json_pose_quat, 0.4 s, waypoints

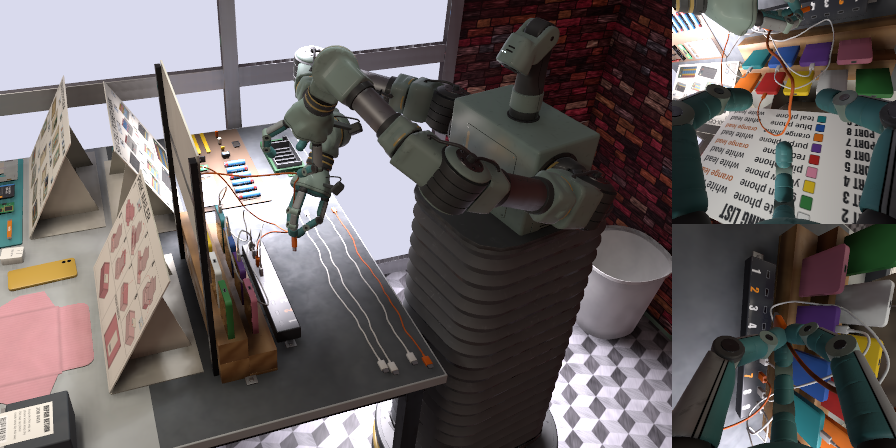R 487 -160 199, 55 37 -75, 80 -49 35, 1, tips 0 -5 146, 9 4 147, -9 5 146. L 518 -116 420, 18 -39 -90, -10 90 -42, 62, tips 0 39 141, 34 -19 141, -34 -19 141. Base. Camera 1034 944 1116, -41 -70 -59, -87 49 3
{"right": {"position": [0.487, -0.160, 0.199], "rotation": [0.007, -0.787, -0.503, -0.356], "gripper": 0.001, "thumb": [0.000, -0.005, 0.146], "index": [0.009, 0.004, 0.147], "middle": [-0.009, 0.005, 0.146]}, "left": {"position": [0.518, -0.116, 0.420], "rotation": [0.077, -0.068, 0.973, -0.208], "gripper": 0.062, "thumb": [0.000, 0.039, 0.141], "index": [0.034, -0.019, 0.141], "middle": [-0.034, -0.019, 0.141]}, "base": [0.000, 0.000, 0.000]}

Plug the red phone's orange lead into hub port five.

{"right": {"position": [0.531, -0.195, 0.129], "rotation": [-0.098, -0.821, -0.541, -0.153], "gripper": 0.000, "thumb": [0.000, 0.000, 0.143], "index": [-0.001, -0.001, 0.141], "middle": [0.001, -0.001, 0.140]}, "left": {"position": [0.516, -0.078, 0.460], "rotation": [0.123, -0.011, 0.982, -0.145], "index": [0.033, -0.019, 0.141], "middle": [-0.033, -0.019, 0.141]}}
